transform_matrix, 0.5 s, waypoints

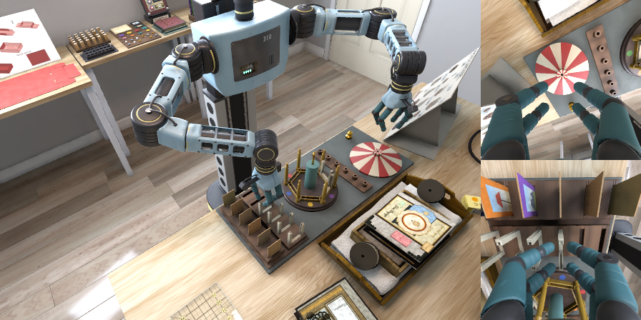R 446 -208 98, 0 0 -100, -100 -5 0, 17, tips 18 -17 131, 19 16 131, -19 16 131, -19 -16 131. L 495 269 187, 0 0 -100, -40 -92 0, 36, tips 19 26 131, 19 -26 131, -19 -26 131, -19 26 131. Base. Camera 932 -556 870, -62 34 -71, 54 84 -7
right matrix: 0.046 -0.999 -0.004 0.446 -0.999 -0.046 0.002 -0.208 -0.002 0.004 -1.000 0.098; gripper: 0.017; thumb: 0.018 -0.017 0.131; index: 0.019 0.016 0.131; middle: -0.019 0.016 0.131; ring: -0.019 -0.016 0.131
left matrix: 0.918 -0.396 0.002 0.495 -0.396 -0.918 0.000 0.269 0.001 -0.001 -1.000 0.187; gripper: 0.036; thumb: 0.019 0.026 0.131; index: 0.019 -0.026 0.131; middle: -0.019 -0.026 0.131; ring: -0.019 0.026 0.131
base: 0.000 0.000 0.000

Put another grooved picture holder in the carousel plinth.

right matrix: 0.045 -0.999 -0.002 0.446 -0.999 -0.045 0.002 -0.208 -0.002 0.002 -1.000 0.087; thumb: 0.018 -0.015 0.131; index: 0.019 0.015 0.131; middle: -0.019 0.014 0.131; ring: -0.019 -0.015 0.131
left matrix: 0.918 -0.396 0.001 0.495 -0.396 -0.918 0.000 0.269 0.002 0.000 -1.000 0.187; middle: -0.019 -0.027 0.131
